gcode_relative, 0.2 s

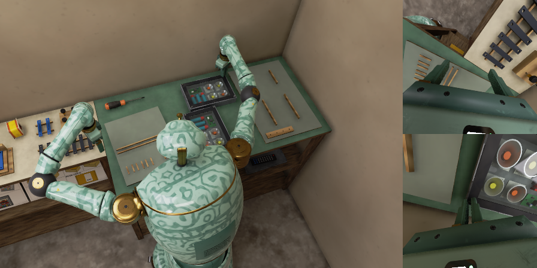R 647 -508 855, -1 0 -100, -33 94 0, 8. L 524 241 916, 0 0 -100, 98 21 0, 90. Base. Camera -295 251 2138, 44 -30 -85, -50 -86 5

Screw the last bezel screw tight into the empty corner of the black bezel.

T1 G91 G1 X-0.7 Y0.1 Z-0.5 A0.2 B-0.4 C-6.3 S0.0
